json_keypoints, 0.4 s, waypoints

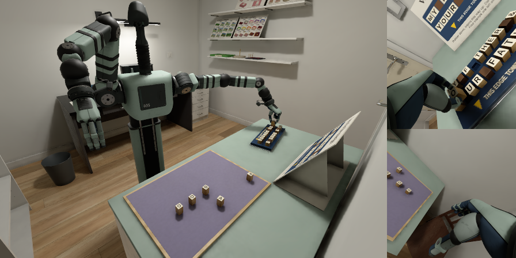R 483 -291 302, 0 0 -100, 100 0 0, 81, tips 13 -10 103, 18 89 104, 3 90 105, -11 90 102. L 378 714 68, -1 0 -100, -94 -33 1, 7, tips 12 -26 104, 13 -53 105, 6 -38 53, -8 -35 47. Base. Camera 1025 -293 561, -76 46 -45, 52 85 -1
{"right": {"points": [482.9, -291.3, 422.5, 432.4, -291.2, 302.6, 533.0, -291.3, 302.4], "thumb": [12.5, -10.4, 103.3], "index": [17.7, 89.0, 104.3], "middle": [3.3, 89.6, 105.3], "ring": [-10.5, 89.9, 102.2]}, "left": {"points": [378.7, 713.6, 188.3, 365.2, 709.3, 68.3, 390.6, 718.3, 68.2], "thumb": [12.2, -25.7, 104.3], "index": [12.8, -52.9, 104.9], "middle": [5.6, -37.6, 52.7], "ring": [-8.2, -35.3, 47.1]}, "base": [0.0, 0.0, 0.000]}

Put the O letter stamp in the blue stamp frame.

{"right": {"points": [483.1, -291.0, 422.5, 432.4, -291.0, 302.7, 533.0, -291.0, 302.3]}, "left": {"points": [379.3, 714.0, 174.3, 369.1, 710.8, 54.3, 387.9, 717.6, 54.2], "thumb": [13.6, -41.4, 99.5], "index": [15.1, -38.0, 99.8], "middle": [5.6, -37.6, 52.6], "ring": [-8.2, -35.3, 47.0]}, "base": [-0.1, 0.0, 0.000]}
